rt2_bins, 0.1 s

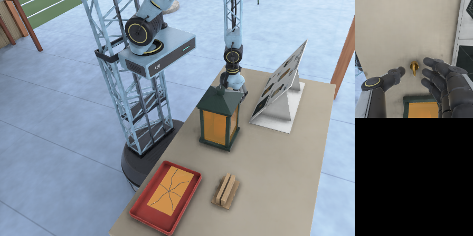R 434 169 53, -1 0 -100, 99 12 -1, 41, tips 0 -34 176, 30 31 178, 0 31 178, -30 32 178. Camera 993 -726 927, -54 49 -68, 74 67 -10

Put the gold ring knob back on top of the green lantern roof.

0 129 128 122 128 128 128 200 128 134 126 128 126 127 128 125 127 128 125 127
